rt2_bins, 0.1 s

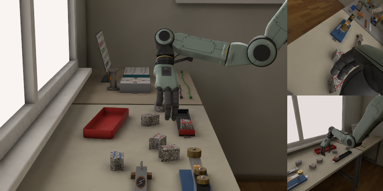R 573 -190 107, 1 -6 -100, 30 95 -6, 60, tips 20 16 149, 31 96 150, 8 95 150, -13 48 80. Base. Camera 1181 1309 544, -31 -92 -23, -95 32 1

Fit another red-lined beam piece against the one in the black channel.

0 133 131 128 124 126 151 122 128 128 128 128 128 128 128 128 128 128 128 128 128 128 128
